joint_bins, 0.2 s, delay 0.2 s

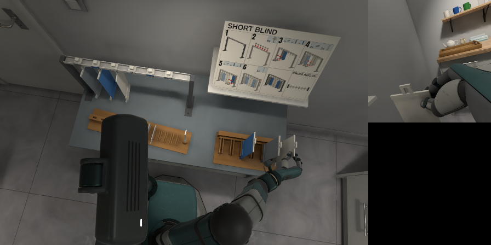R joints -37 27 129 -47 66, 505 388 295, 20 85 -48, 98 -17 11, 0, tips 15 42 123, 21 51 125, 5 52 125. Torso joints 659. Base. Camera 79 167 1316, -3 27 -96, 99 15 1

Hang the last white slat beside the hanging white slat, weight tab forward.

128 128 128 128 128 0 128 128 128 128 128 128 128 128 128 128 128 128 128
